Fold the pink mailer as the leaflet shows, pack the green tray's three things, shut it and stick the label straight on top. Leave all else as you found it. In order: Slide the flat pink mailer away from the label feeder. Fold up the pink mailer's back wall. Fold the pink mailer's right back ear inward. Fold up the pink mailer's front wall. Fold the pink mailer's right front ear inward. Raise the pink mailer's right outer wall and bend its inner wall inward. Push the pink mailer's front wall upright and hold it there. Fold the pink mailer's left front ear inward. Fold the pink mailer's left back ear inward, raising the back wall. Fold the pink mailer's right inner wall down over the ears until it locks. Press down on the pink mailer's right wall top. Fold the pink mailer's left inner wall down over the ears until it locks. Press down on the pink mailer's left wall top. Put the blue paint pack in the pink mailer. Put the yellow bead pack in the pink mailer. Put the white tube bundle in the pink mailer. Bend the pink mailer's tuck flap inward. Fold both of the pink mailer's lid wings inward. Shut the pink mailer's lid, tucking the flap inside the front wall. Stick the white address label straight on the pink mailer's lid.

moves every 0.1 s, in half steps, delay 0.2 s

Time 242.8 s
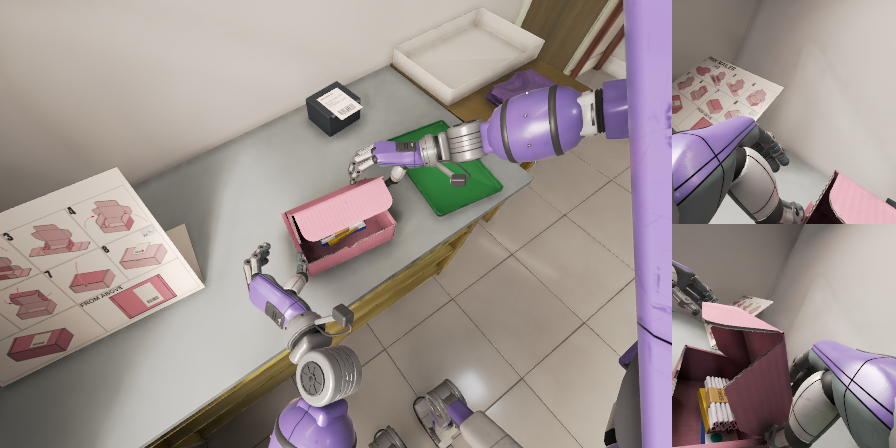C560 R507638353446583490417447517045t515518625i521577625m504578625r488578622e608570329 L467624306503543590595527484049t515485624i521421626m504421625r488421622e473639190

Rt497485500 L508460510482514528500e455476532
Ri500496500 L514462518480514528500
Rt497484500 L525462525480514528500
L531464533482512528500
L538468537482512528500
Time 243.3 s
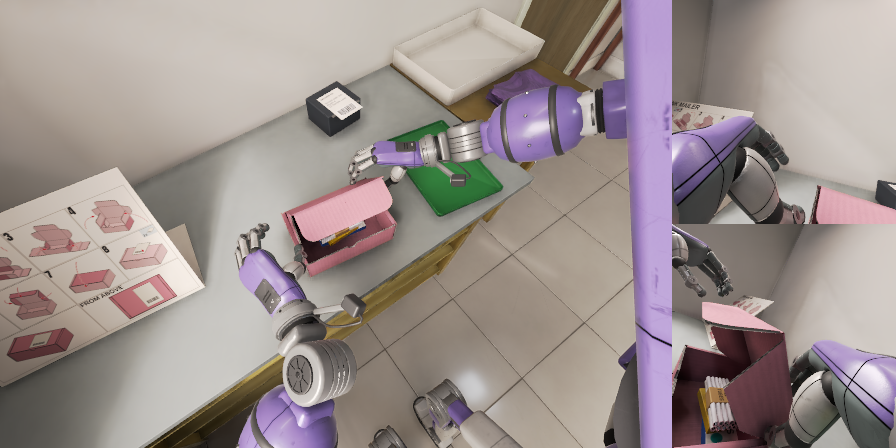C560 R507638353446583490417448517045t515517624i521577625m504578625r488578622e608570329 L469613307500558582581548467052t515487624i521420625m504420625r488419621e460633198

Rt497483499 L544476536482514530500e491482574
L547484533484514531500e495482567
L552492532484514529500e504486563
Rt498488500r500498500 L557500533483514527500e513488563
Rt500502500i500494499m500498499r500494500 L563506535482514528500e518488565
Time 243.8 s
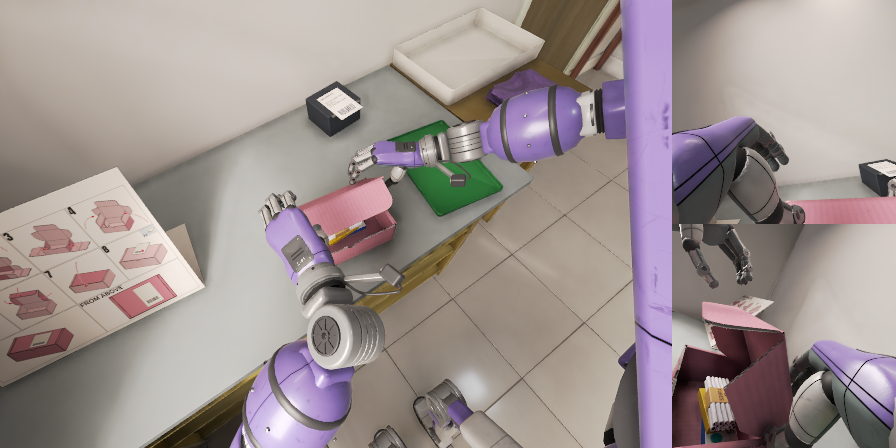C560 R507638353446583490417447517046t515517624i521577626m504578625r488578622e608570329 L480607316491569572560561449052t515487624i521420625m504420625r488419621e457629217

Rt501512499i500490498m500496499 L566508534482512528500e525488564
Rt501514498i500488498m500495499 L570508535482512528500e530486568
Rt500506500i500490499m500498500 L573508537482514528500e534484569
Rt499495501i500495500m500502501 L557506529488510522500e528486551
Ri500496500 L529502514495506511500
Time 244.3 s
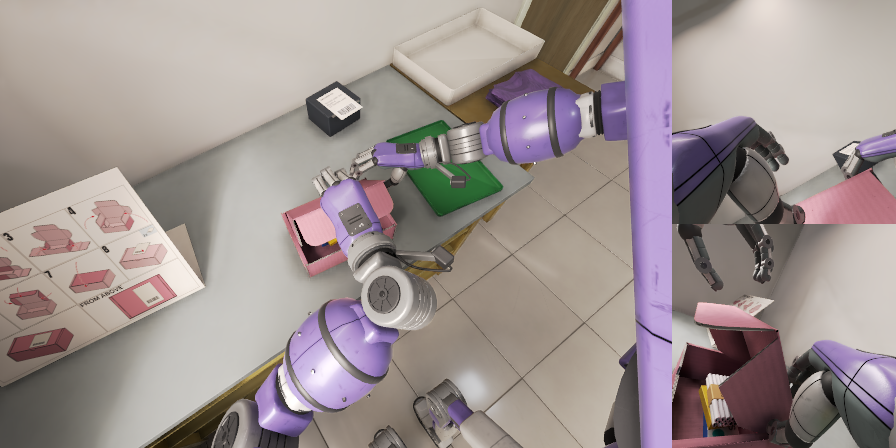C560 R508639353446583490417447517035t516525623i521577625m504573624r488572622e608571329 L497608325479576562536565433052t515487624i521420625m504420625r488419621e463626235

Rt499493501
Rt499492501i500497500m500501500 L498502499
Rt500491501i500498500m500501500
Rt500491501i500499500 L499516502496500499500
Rt500490501m500501500 L500544500495500497500
